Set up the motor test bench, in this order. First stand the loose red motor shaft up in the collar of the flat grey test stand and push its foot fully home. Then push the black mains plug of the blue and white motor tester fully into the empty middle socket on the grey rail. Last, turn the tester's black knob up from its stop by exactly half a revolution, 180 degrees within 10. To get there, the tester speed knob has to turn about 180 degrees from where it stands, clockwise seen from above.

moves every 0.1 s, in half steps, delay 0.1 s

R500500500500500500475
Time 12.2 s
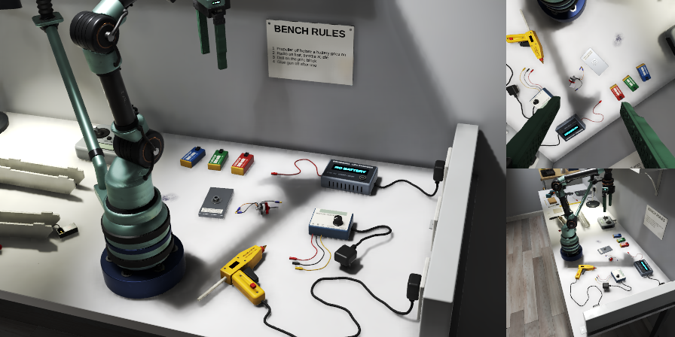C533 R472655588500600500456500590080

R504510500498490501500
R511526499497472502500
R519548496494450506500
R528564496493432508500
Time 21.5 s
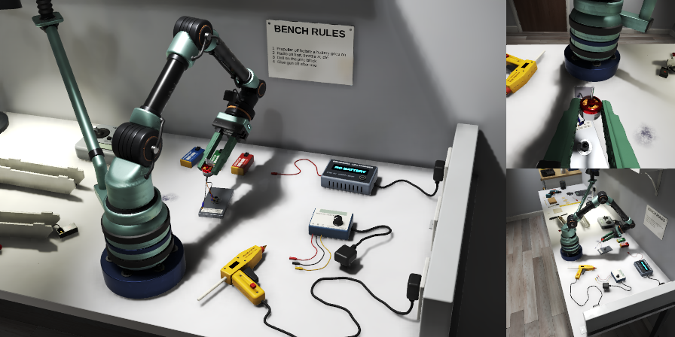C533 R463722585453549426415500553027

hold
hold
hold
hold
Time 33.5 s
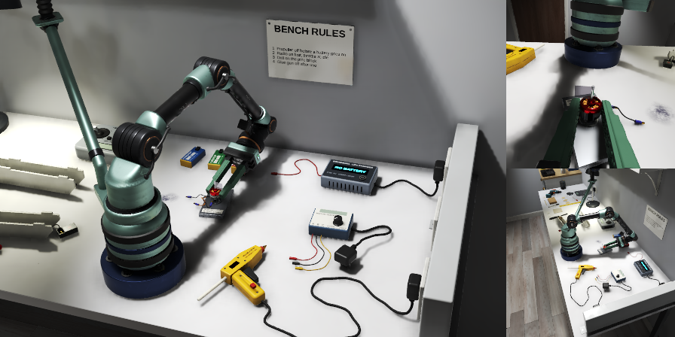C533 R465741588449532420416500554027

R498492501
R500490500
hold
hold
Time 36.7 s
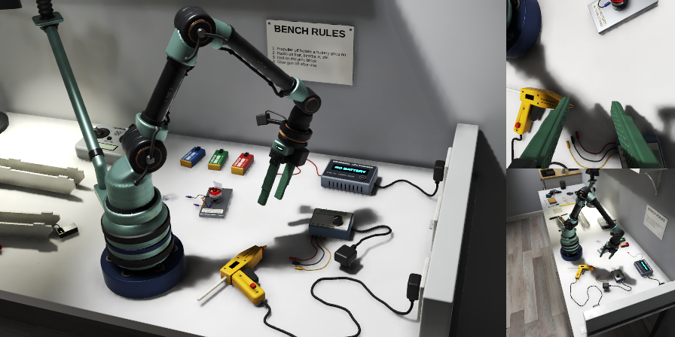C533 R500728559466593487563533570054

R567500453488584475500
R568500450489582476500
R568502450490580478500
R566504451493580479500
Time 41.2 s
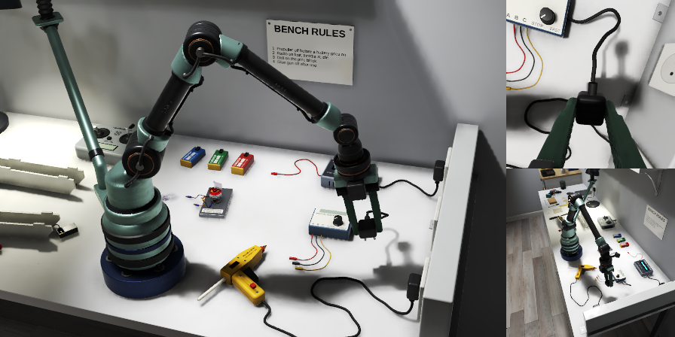C533 R549723526524597499597476494035

R549470486471426473500
R549470486466428473500
R548470487462430473500
R548470487458432475500
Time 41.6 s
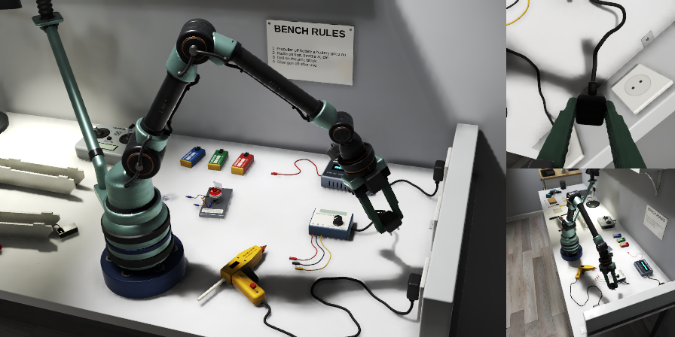C533 R559717523544590497578463550035

R548470487457438476500
R548476484461450481500
R548482484469464485500
R550488483482480492500
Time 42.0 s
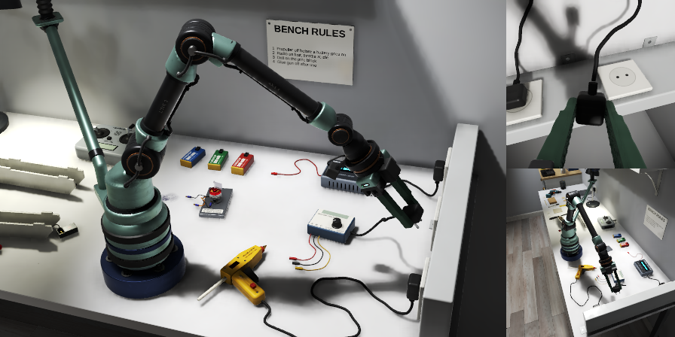C533 R569711520560579495542474587035

R546494483491492496500
R528498489
R525498491
hold
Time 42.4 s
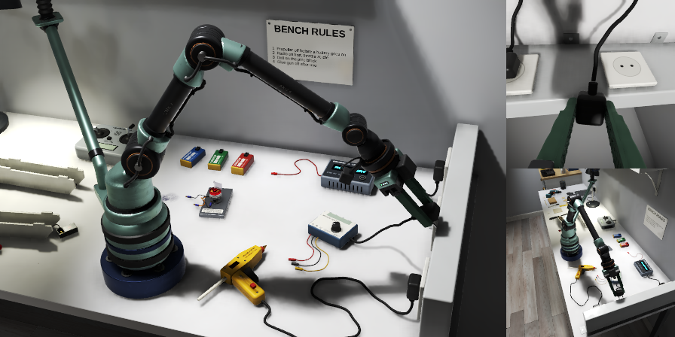C533 R578709517564577493532481593035

hold
hold
hold
hold
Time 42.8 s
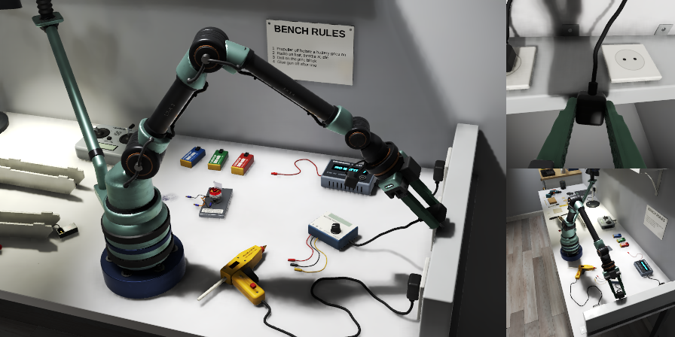C533 R579709517564576493532481593035

hold
hold
hold
R505504502500500500506
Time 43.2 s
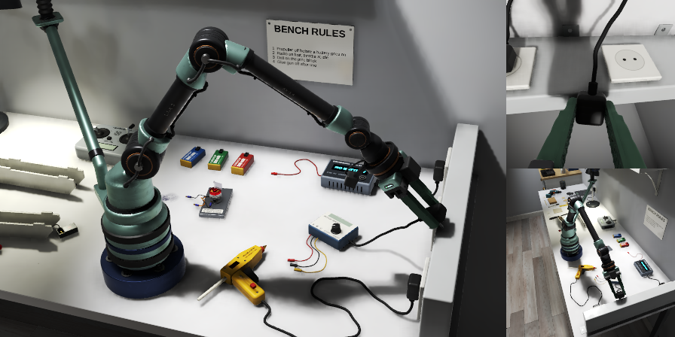C533 R578709517564576493532481593035

R508506502499498503500
R502512503498498505500
R493520504499498507500
R488530507501498513500
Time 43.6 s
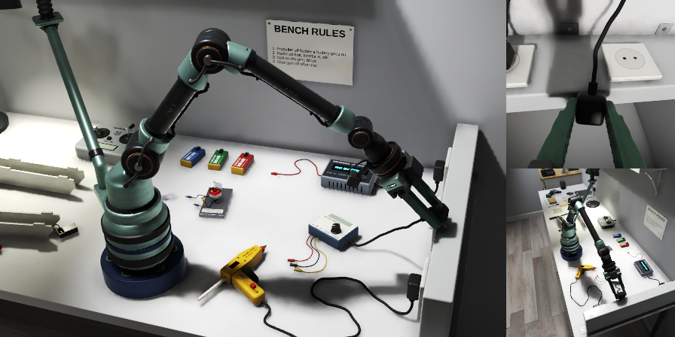C533 R580710517564577493532482593036

R484538509502498520500
R482544508500498525506
R485540506501498527500
R487540505501498530500
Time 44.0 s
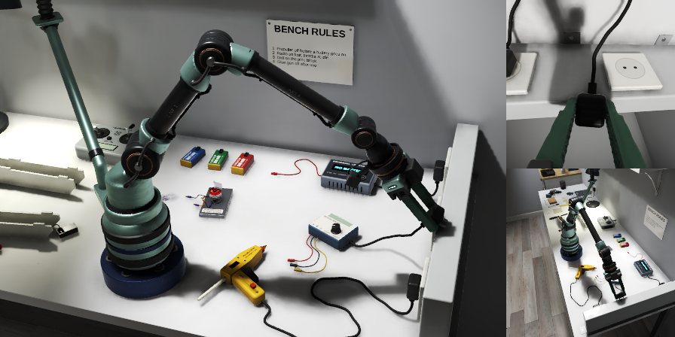C533 R577714518555583494531485594036

R489540504502498531500
R489546504502498536500
R489550504504498539500
R500500500500500500500
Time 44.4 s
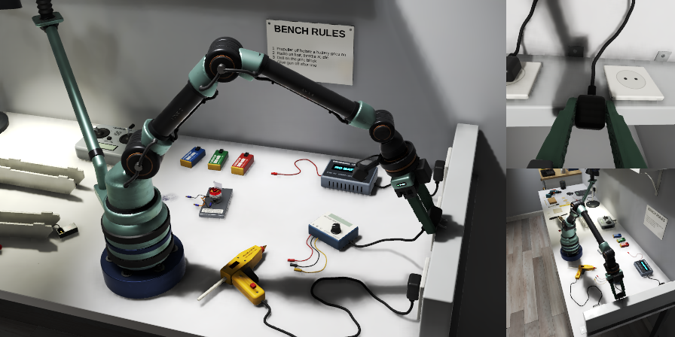C533 R577714518543590496531490594036

R500500500500500491500
hold
hold
hold
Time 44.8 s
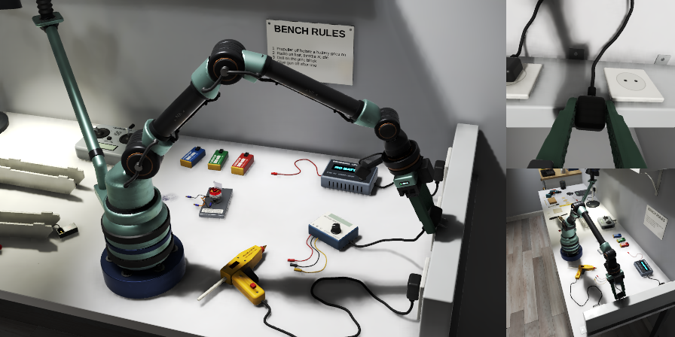C533 R577714518541591496531490595036

R494500501501502502500
R489502504503502505500
R489508504502500512500
R492514502502498520500
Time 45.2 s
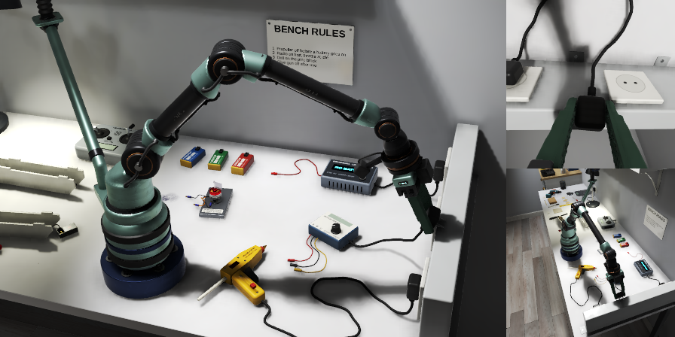C533 R576715519539592496532490594036

R492524502501498527500
R492532502503498530500
R492534502503500533500
R490536503503500533500
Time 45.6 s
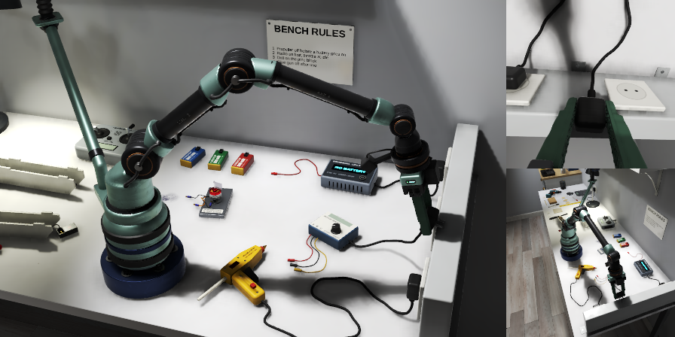C533 R575716519525597498532494594036

R490534503503500526500
R492526502502500520500
hold
hold
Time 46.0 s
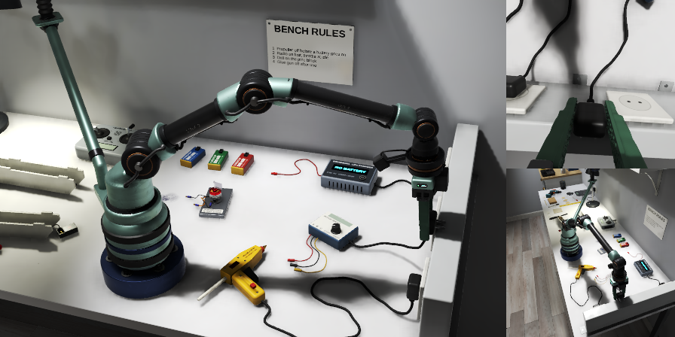C533 R574720519507600499533498594036

hold
R496516500
R496518500
R496518500
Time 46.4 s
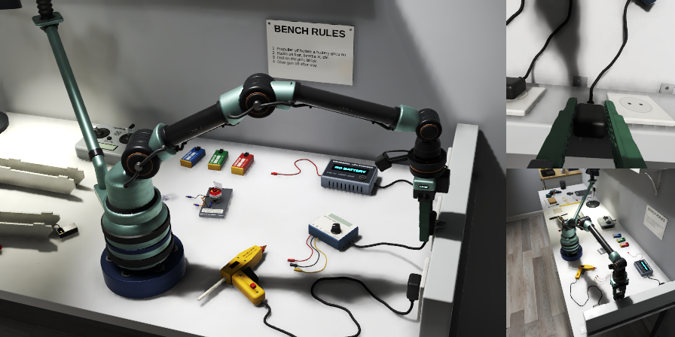C533 R574720519507600499533498594036

hold
hold
R490508503500498504490
R481500506
